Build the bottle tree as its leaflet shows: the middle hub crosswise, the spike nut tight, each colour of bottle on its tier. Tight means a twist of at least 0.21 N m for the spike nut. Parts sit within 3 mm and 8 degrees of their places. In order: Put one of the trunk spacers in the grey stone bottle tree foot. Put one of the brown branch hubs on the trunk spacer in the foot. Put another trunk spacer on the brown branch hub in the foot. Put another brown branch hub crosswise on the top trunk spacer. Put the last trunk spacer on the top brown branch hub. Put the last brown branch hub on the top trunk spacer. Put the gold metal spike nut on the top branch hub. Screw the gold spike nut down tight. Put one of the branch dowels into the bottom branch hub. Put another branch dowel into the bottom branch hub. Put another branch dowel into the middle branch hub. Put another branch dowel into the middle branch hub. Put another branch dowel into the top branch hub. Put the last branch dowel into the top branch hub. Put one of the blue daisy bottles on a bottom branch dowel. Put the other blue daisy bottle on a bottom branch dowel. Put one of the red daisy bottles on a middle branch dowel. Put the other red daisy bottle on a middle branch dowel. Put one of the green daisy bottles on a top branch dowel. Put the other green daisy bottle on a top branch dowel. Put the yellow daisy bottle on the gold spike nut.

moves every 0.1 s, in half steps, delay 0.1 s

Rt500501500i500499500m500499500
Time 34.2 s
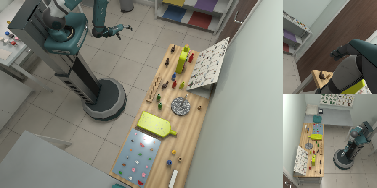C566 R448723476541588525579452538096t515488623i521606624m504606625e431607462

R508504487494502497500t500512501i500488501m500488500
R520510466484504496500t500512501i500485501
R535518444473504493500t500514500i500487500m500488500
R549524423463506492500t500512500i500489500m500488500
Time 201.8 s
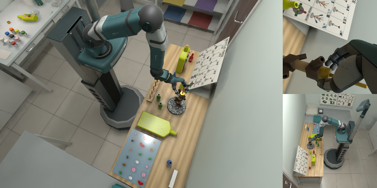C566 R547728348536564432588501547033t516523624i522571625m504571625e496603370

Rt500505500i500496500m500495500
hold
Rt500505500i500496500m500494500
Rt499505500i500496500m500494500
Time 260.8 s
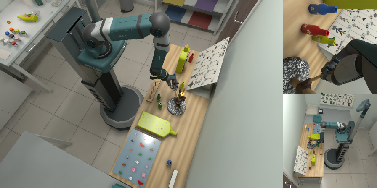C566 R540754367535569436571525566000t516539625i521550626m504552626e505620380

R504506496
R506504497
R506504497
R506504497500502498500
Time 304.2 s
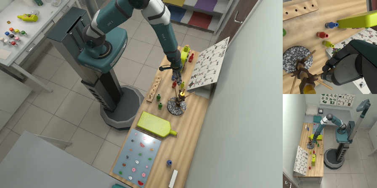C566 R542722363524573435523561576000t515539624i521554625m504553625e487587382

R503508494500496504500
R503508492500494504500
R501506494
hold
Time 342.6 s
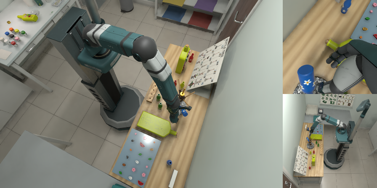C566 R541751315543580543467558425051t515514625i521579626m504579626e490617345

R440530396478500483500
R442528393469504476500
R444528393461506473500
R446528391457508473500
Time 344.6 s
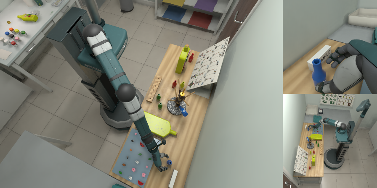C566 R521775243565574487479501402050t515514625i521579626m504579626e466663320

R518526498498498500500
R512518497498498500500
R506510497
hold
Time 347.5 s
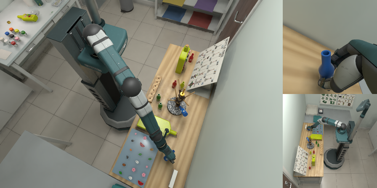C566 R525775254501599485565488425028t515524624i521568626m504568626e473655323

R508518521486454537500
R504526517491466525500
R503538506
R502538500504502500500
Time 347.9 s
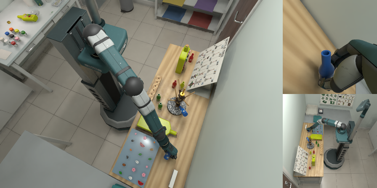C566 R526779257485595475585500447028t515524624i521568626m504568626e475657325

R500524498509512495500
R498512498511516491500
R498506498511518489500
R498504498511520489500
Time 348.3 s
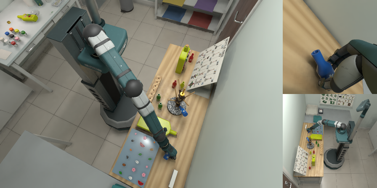C566 R526784257487597482580500440029t515524624i521568626m504568626e474665326

R498504498511520489500
R498504498511518491500
R498504498511518491500
R500502498509520489500
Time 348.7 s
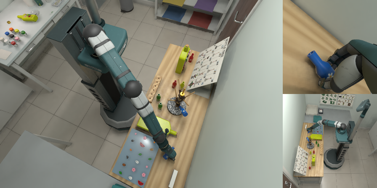C566 R526785257491599491571500429029t515524624i521568626m504568626e473666326

R500502498509520489500
R498502498510522487500
R496502500510524485500
R496502500508526483500
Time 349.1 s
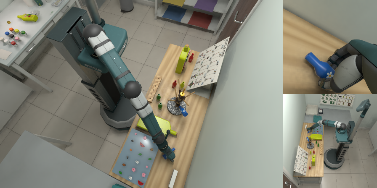C566 R526785256500600499558499419029t515524624i521568626m504568626e472667326

R496500498508528481500
R496500498509530479500
R496500500509528479500
R496500500509528479500
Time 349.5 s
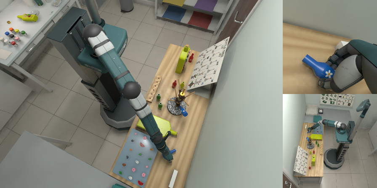C566 R525786256515599504540498408029t515524624i521568626m504568626e471666325

R496500498509528479500
R494502499509528479500
R494502499509528479500t500505499i501496499m500496498
R496502500505526476500
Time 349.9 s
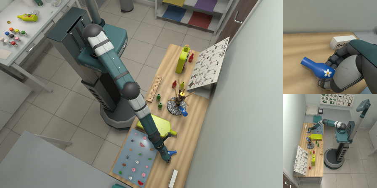C566 R525786256531595505520499402029t515524624i521568626m504568626e470666324

R496502502501524474500
R496502504499524472500
R494502503499522472500
R494504501499522472500
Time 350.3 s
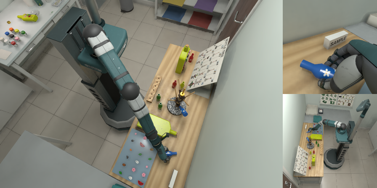C566 R525785256550587499501498400029t515524624i522567625m504568625e470667324

R496504502499520472500i499498500m500498500
R496504502499518472500
R496502502501516476500t501505500
R498502502500510484500i500497499m500497499
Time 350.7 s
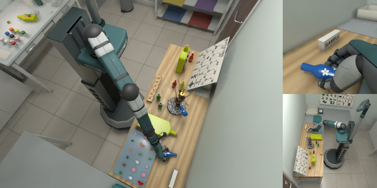C566 R524786256565575490486499401029t515524624i521568626m504568625e469671325

hold
R500500500
hold
hold
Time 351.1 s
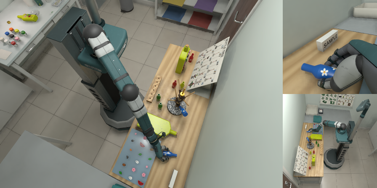C566 R524786256569572488483500401029t515524625i521567625m504567625e468672325

Rt501508498i500496499
R500494500t501509498i500495499
R500470502
R499442506500498502500
R495418524495490509500t501509498m500497499
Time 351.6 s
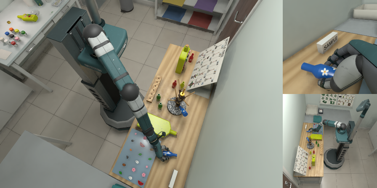C566 R524782256569572488483500401028t515524625i522567625m504567625e469669324

R493404545488482519500t501510498i499494498m500496499
R490398565485474526500t501511498i499493498
R491396577482468530500
R490396581480466532500
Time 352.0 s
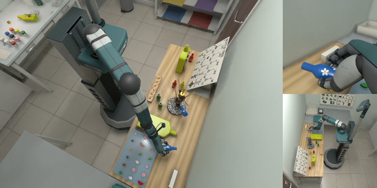C566 R521762267559580491499489401028t515525625i521567625m504567625e472644322

R490396581480466530500
R490396583480466530500
R490398585480464530500
R492398586480462530500
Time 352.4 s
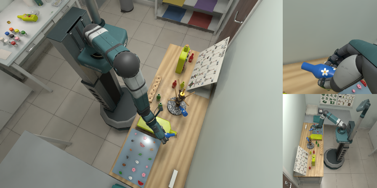C566 R517740283542590490526477406027t515525625i521567625m504567625e473617328

R492398586478462530500
R492402588476458531500
R493410592474454531500
R501428595470452531500
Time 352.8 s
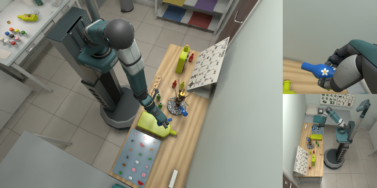C566 R514719301525595483557471423027t515525625i521567625m504567625e470593341

R505448593466448530500
R512468590464448528500
R516486586463448524500
R518502585461448522500t500511497
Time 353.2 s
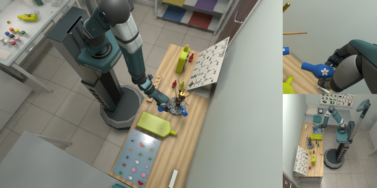C566 R514709319514593465586471458027t515525625i521567625m504567625e468581355

R520514583459448519500
R523526579458448517500
R525536577458450515500
R525540575456450513500
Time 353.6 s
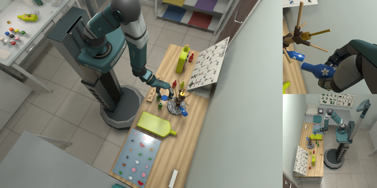C566 R518712335519581444598478502027t515525624i521567625m504567625e476584361

R523540575454450511500
R523540575455452509500
R523542575453452509500
R521542575451452506500
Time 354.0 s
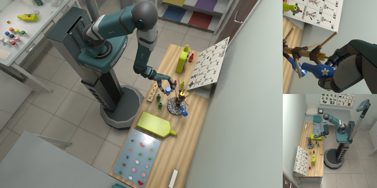C566 R524720349537561430591494542027t515525624i521567625m504567625e491597366

R521542575451454504500
R522544573450456500500
R522544573448456498500
R522544573448458498500
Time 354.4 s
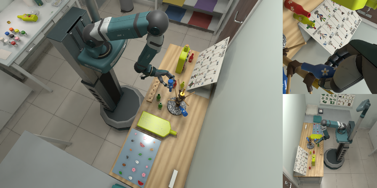C566 R530728365560534428572517568027t515525624i521567625m504567625e503614376

R522544573448460496500
R520542567450464494500
R518538556456470495500
R514534532470482497500
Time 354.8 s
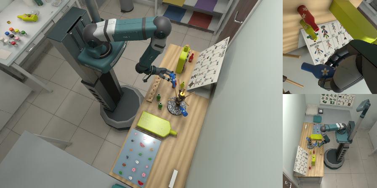C566 R535736379580506440552542574027t515525624i521567625m504567625e509632388

R511528509484492498500t500509498m501497499
R506516501492498499500i500494499
R502506500t500508499i500495499
hold
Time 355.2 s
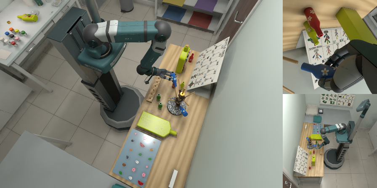C566 R537741382583498445549550571028t515525624i521567625m504567625e510640391

R500500500502500500500
hold
hold
R500500498499500506500
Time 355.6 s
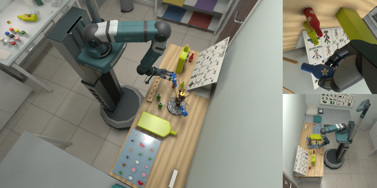C566 R537741382583498444549550572028t515524625i521567625m504567625e510640392

R500500498499500510500
R500502498501500512500
R498504496500500514500
R500502496498500514500
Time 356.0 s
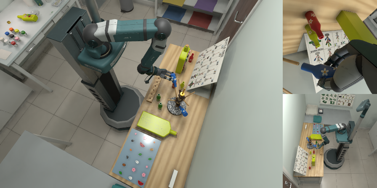C566 R537742382583504444545554571028t515524625i521567625m504567625e509637391

R500502496498500514500
R501506492501502508500
R501512488502504502500
R504518482502506498500
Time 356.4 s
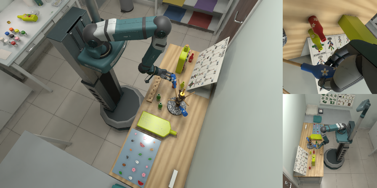C566 R537743380582510444542557571028t514524625i521567625m504567625e509633391

R507522479502506496500
R510532469503508492500
R513540459503512488500
R513542457504512486500t501509498m500497500
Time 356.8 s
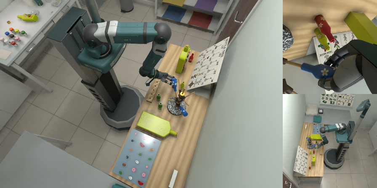C566 R539749374579507439548554569028t514524625i521567625m504567625e509639387

R510538463503510488500t502510498i500494499
R507530473501508492500t502511497i500493498m500496499
R506520481501506494500t501511497
R503510488t501509498
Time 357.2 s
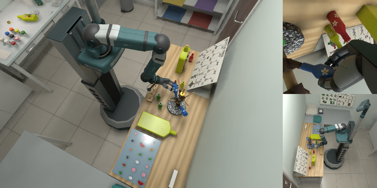C566 R541756367575502434557549566027t515525624i522567625m504567626e509650381

R500504496t501508499i499495499m500497499
Rm500498499
Rt501510498i499494499
Rt501508498i500495499
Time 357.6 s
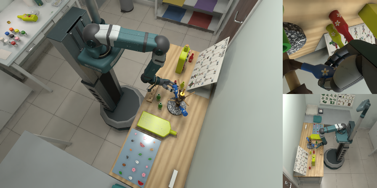C566 R541757366574502433558548566028t515525625i521567625m504567626e508652380

R500500500t501502500i500498500m500499500
R498500500t500498500i500501500m500501500
R498500500t500496500i500503500m500503500
R496500504t500495500i500505500m500505500
R484500514500496500500t501490500i500512500m500511500
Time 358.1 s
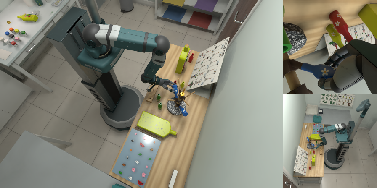C566 R541757366574502433558548566032t514523625i521569626m504569626e508652380

R469498527498494500500t501493500i500509500
R458488535490490499500i500505500
R449474536482486500500
R444452530484488500500
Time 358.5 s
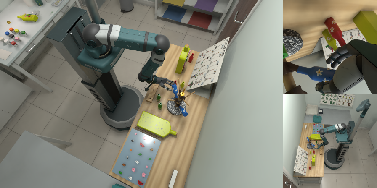C566 R535756371577500437555550567050t515514625i521580626m504579626e509654383

R442434517492494499500
R445432506504500498500
R454440501512506499500
R466454498514506498500
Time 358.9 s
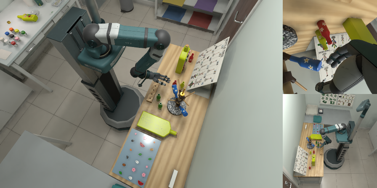C566 R523744376580498441551554567051t515514625i521580626m504580626e509647386

R478470497512506497500
R488486497
hold
hold
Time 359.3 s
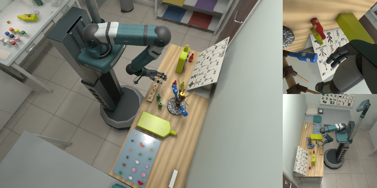C566 R518737376578502438554548570051t515514625i521580626m504580626e510643386

hold
B500500498
B499500493
B499500485
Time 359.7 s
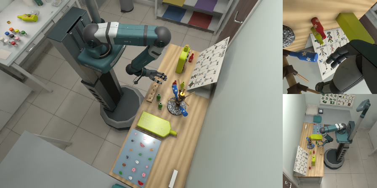C566 R518737375578502437554548569051t515514625i521580626m504580626e509643385

B498500477
R500500498 B497500469
B496500462
B496500455
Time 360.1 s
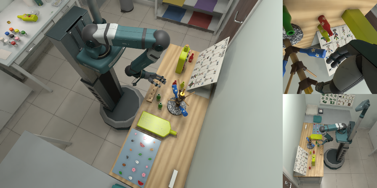C566 R515737368573502432559548565051t515514625i521580626m504580626e508643379

B495500448
B495500442
B494500436
B494500432
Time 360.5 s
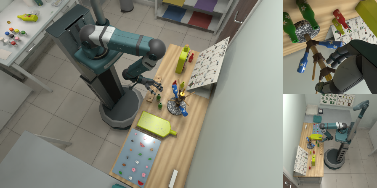C566 R507737352561502421569548554051t515514625i521580626m504580626e502643366

R498498498 B493500427
B493501423
B493501420
B493501419
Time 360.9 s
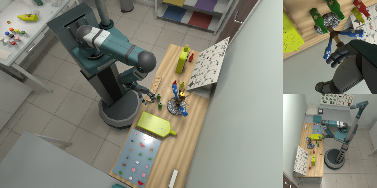C566 R491737334542502409579548538051t515514625i521580626m504580626e490643348

B492501417
B492501415
R498500500500500500500 B492501416
B492501417
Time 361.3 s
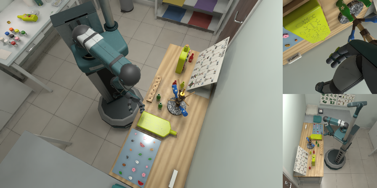C566 R470737317518502402586548517051t515514625i521580626m504580626e472643332

B492501418
R500500500 B493501420
B493501423
B493501426
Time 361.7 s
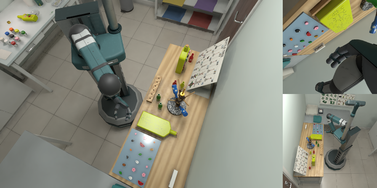C566 R445737307494502400588548495051t515514625i521580626m504580626e451643321

B494501431
B494500437
R500500500 B495500442
B495500447
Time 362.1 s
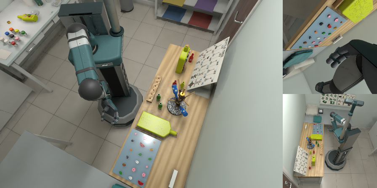C566 R424737303474502403585548478051t515514625i521580626m504580626e432643315

B496500454
R500500500 B497500461
R502500500 B497500469
B498500476
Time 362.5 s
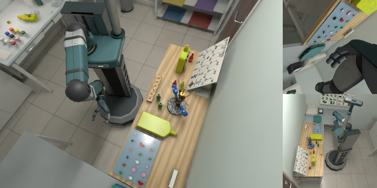C566 R410737303461502408581548467051t515514625i521580626m504580626e418643314

B499500484
B499500492
B496500498
R502498500500500500500 B488500500
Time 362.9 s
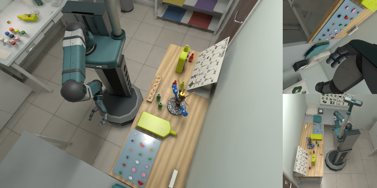C566 R406737304458502409580548464051t515514625i521580626m504580626e413643314

R502498502 B476500501
B464500501
B454500501
B445500501
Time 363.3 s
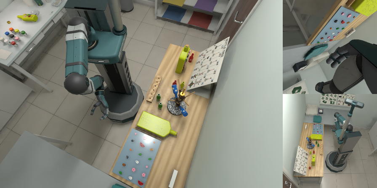C566 R408737315458502409580548464051t515514625i521580626m504580626e415643323

B439500501
B436500501
B434500501
B435500501
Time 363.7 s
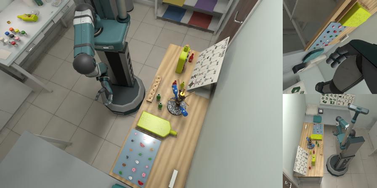C566 R413737341458502409580548464051t515514625i521580626m504580626e420643348

B439500501
B446500501
B454500500
B463500500
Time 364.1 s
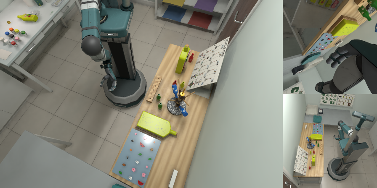C566 R417737366458502409580548464051t515514625i521580626m504580626e424643374

B474500500
B487500500
B497500502
B502500507
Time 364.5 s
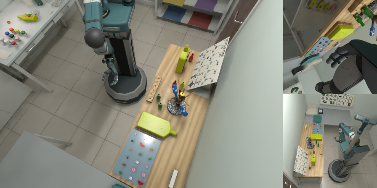C566 R419737376458502409580548464051t515514625i521580626m504580626e427643386

B504500515
B505500524
B506500532
B507500539
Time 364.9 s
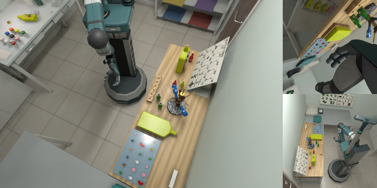C566 R425737374463502407582548469051t515514625i521580626m504580626e431643385

B508500546
R502500500 B509500553
B510501559
B512501564
